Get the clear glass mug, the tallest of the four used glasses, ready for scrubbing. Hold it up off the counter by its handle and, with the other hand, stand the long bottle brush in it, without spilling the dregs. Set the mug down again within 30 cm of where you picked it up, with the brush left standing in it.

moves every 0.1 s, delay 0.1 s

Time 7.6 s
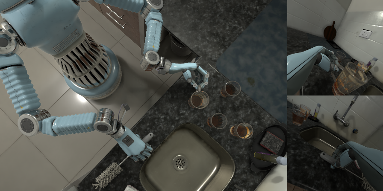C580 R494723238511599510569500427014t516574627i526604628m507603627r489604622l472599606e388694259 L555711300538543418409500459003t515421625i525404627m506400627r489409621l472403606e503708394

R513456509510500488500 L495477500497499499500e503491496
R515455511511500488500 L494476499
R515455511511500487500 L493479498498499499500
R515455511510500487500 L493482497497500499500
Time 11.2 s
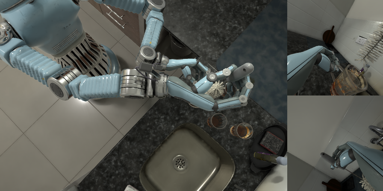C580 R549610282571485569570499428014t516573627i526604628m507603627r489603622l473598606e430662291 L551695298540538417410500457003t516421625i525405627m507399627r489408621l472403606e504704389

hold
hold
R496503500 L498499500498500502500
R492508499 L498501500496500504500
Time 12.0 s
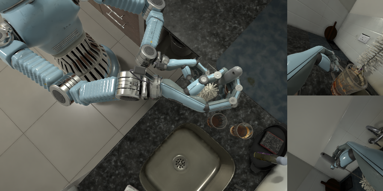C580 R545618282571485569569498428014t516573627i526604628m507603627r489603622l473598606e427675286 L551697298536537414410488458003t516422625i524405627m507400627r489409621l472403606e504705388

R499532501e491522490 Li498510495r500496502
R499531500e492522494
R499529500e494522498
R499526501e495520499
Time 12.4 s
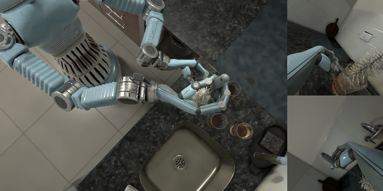C580 R545632281571485569569497428014t516573627i526604628m507603627r489603622l473598606e424685283 L550697298535537414411485458003t516422625i524405627m507400626r489409621l472403606e504705388

R499521501
R499515501 L499498500
R499510501
R499508500
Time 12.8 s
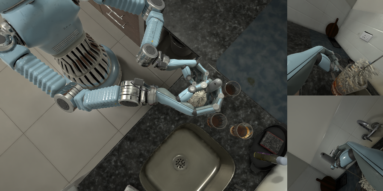C580 R545640282571485569569497428014t516573627i526604628m507603627r489603622l473599606e423691283 L550697298535537414411485458003t516422625i524405627m507400626r489408621l472403606e504705388

R499504500
hold
R499499501500500501500t503522491m499490496l500499499
L499498501498499500500
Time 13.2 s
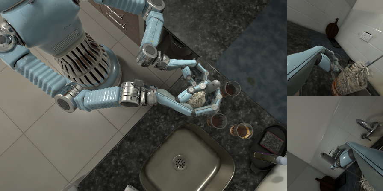C580 R545642282571485569569497428014t516573627i526604628m507603627r489603622l473599606e423691283 L550697298535537414411485458003t516422625i524405627m507400626r489408621l472403606e504705388

hold
L499498500499500500500
R499499500500500500500t502516494i498487496m500492497r500498500
Rt501506498i499495499m500497499r500499500l500499500
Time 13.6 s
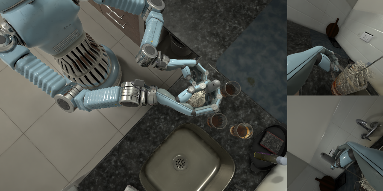C580 R545642282571485569569497428014t516573627i526604628m506603627r489603622l473599606e423691283 L550697298535536414411485457003t516422625i524405627m507400626r489408621l472403606e504705388

Rt500499500i500501500m500501500r500501500l500501500
Rt500497500i500503500m500503500r500503500l500504500
Rt500497501i500505500m500505500r500505500l500506500
Rt500487500i500512500m500511500r500511500l500515501
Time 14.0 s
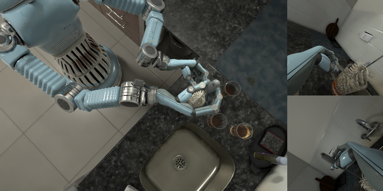C580 R545642282571485569569497428020t516570627i526606628m506605627r489605623l472601606e423691283 L550697298535536414411485457003t516422625i524405627m507399626r489408621l472403606e504705388

Rt500493499i499510499m500510500l500515501
Rt500498499i499505499m500506500l500512500
Rt500502501
Rt501502499i500499500
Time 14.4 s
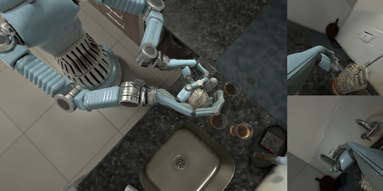C580 R545642282571485569569497428038t515561630i525616627m506615627r489615623l472617607e423691283 L550697298535536414411485457003t516422625i524405627m507399626r489408621l472403606e504705388

Rt501501498i500499500
hold
Rt500500499
hold
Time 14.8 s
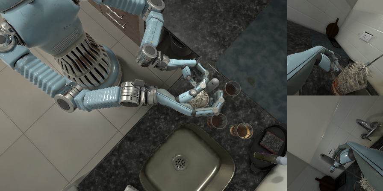C580 R545642282571485569569497428036t516563627i525615627m506615627r489616623l472618606e423691283 L550697298535536414411485457003t516422625i524405627m507399626r489408621l472403606e504705388

hold
hold
R494500497t500494501i500506500m500506500r500506500l500507500
R489499492t500483501i500517500m500517500r500517500l501514500 L499499501t506486494r500497502
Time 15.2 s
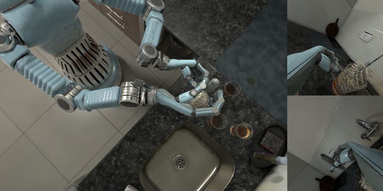C580 R544642282571485569569497428036t516563627i525615627m506615627r489616623l472618606e422692283 L550697298535536414411485457003t516422625i524405627m507399626r489408621l472403606e504705388

R483498484r500516500 L499502501499499500500
R478495480t500489500 L500506501499498500500
R476492479l500506500 L501511501499496501500
R477490480 L501515502499495501500
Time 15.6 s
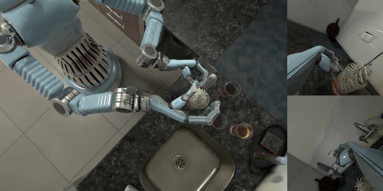C580 R537641274571485569569498428069t516547628i525632627m506631627r489632623l473632606e416693276 L551700298537536414412484456003t517422625i524405627m507400626r489409621l472403606e503707387

R482490485 L501519502499494500500
R488492491e490495490 L502521502499494500500e495508496
R494496496e494496494 L502519502499495501500
L501515502499496500500e493511496
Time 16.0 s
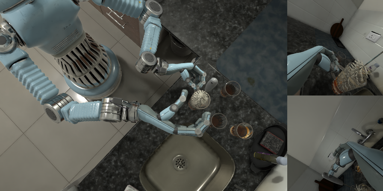C580 R530637268571485569569498428070t516546628i525632627m506632627r489633623l473636607e412691272 L552708299544536418416484448003t517422625i524405627m507400626r489409621l472403606e501711385

L500511502499497500500e492514496
L499507501e493512498
L499505500
L499504500
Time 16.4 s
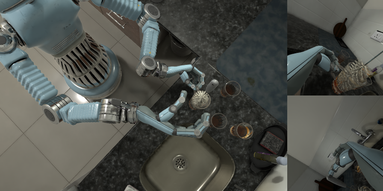C580 R530638268571485569569498428070t516546628i525632627m506632627r489633623l473636607e412691272 L552714299546536419418483445003t517422626i524405627m507400626r489409621l472403606e498716384

hold
hold
hold
L499499501
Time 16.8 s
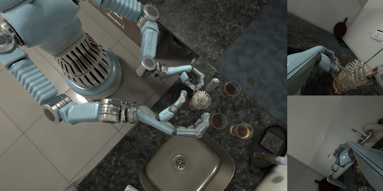C580 R530637268571485569569497428070t516546628i525632627m506632627r489633623l473636607e412691272 L552715299546536419418483445003t517422626i524405626m507400626r489409621l472403606e498716384

L499500501500500500500t503489495i499508496m499508498r500497502
Lt501496499i500503499m500503500r500499501
L500499500t500500501i500499500m500499500r500499500l500499500
Lt500502500i500497500m500497500r500497500l500496500
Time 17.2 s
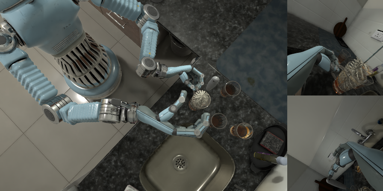C580 R530637268571485569569497428070t516546628i525632627m506632627r489633623l473636607e412691272 L552715299546536419418483445005t517423626i525404626m507400626r489408622l472403606e498716385

Lt500505500i500495500m500495500r500495499l500494500
Lt500507500i500485500m500489500r500481500l500487501
Lt500511499i500484500m500490500r500482501l501487500
Lt500506500i500490501m499494501l500489499
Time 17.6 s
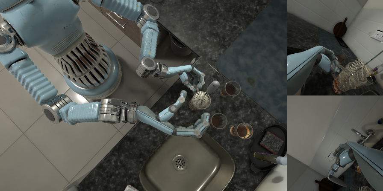C580 R530638268571485569569497428070t516546628i525632627m506632627r489633623l473636607e412691272 L552715299546536419418483445020t517429626i525393627m507392626r489396622l472393607e498716385

Lt499503500i500498500
Lt499499501
L499499501t499504500i500497500m500496500r500495500l500495500
L498498504t500508499i500490500m500490500r500489500l501491500
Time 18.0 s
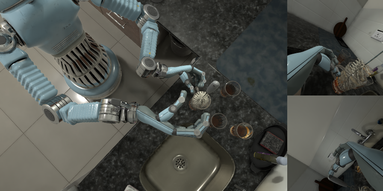C580 R530637268571485569569497428070t516546628i525632627m506632627r489633623l473636607e412691272 L552715299546536419418483445031t516435628i525388627m506388627r489388622l472385606e498716385

L496497509
L493495515i500494500l500494500
L491492519m500498500e498506515
L489488522e496509514
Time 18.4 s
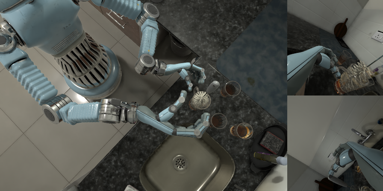C580 R530637268571485569569497428070t516546628i525632627m506632627r489633623l473636607e412691272 L550713304546536419418483445049t516443628i525378627m506378627r489377622l473375606e498717389

L488485524
L489485522
L490486518
L492489513
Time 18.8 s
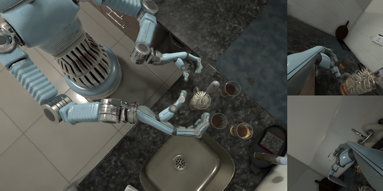C580 R530637268571485569569497428070t516546628i525632627m506632627r489633623l473636607e412691272 L545707314546536419418483445049t516443628i525378627m506378627r489377622l472375606e497718395

L495492508
L498496504
hold
hold
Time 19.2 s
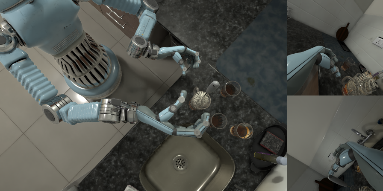C580 R530637268571485569569497428070t516546628i525632627m506632627r489633623l473636607e412691272 L543704317546536419418483445049t516443628i525378627m506378627r489377622l472375606e498718396

hold
hold
hold
hold
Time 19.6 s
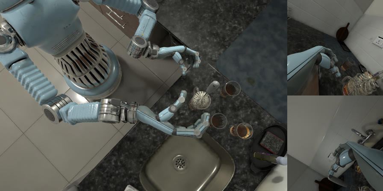C580 R530637268571485569569497428070t516546628i525632627m506632627r489633623l473636607e412691272 L543704317546536419418483445049t516443628i525378627m506378627r489377622l472375606e498718396

hold
hold
hold
hold
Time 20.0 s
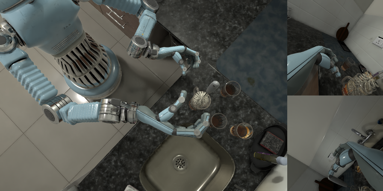C580 R530637268571485569569497428070t516546628i525632627m506632627r489633623l473636607e412691272 L543704317546536419418483445049t516443628i525378627m506378627r489377622l472375606e498718396

done
